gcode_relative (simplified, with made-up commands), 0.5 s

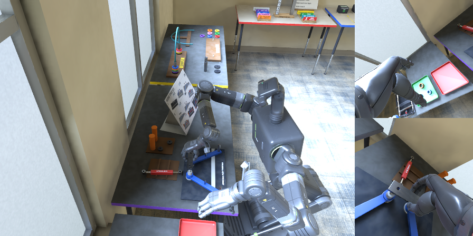R 474 -41 111, 0 -1 -100, 98 -20 0, 27, tips 15 25 124, 23 68 125, 7 67 125, -11 43 56, -22 41 51. L 451 461 371, 0 0 -100, -98 21 0, 96, tips 15 12 123, 21 -106 124, 4 -106 125, -13 -107 122, -28 -104 102. Base. Camera 664 1043 1313, -8 -77 -63, -99 10 0

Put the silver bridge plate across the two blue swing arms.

T1 G91 G1 X-0.5 Y0.9 Z-5.9 A-0.6 B0.3 C0.3 S12.3
T2 G91 G1 X0.3 Y0.1 Z-0.2
